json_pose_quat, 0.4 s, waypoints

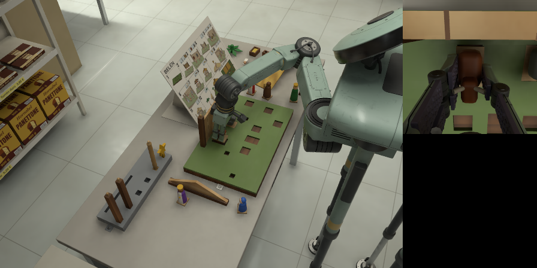R 593 0 74, 14 1 -99, 1 -100 -1, 27. Base. Camera 164 861 1142, 34 -57 -74, -89 -45 -7
{"arm": {"position": [0.593, 0.000, 0.074], "rotation": [0.003, -0.997, -0.006, -0.072], "gripper": 0.027}, "base": [0.000, 0.000, 0.000]}

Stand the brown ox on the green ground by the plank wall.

{"arm": {"position": [0.593, 0.001, 0.070], "rotation": [0.006, -0.997, -0.006, -0.070], "gripper": 0.000}}
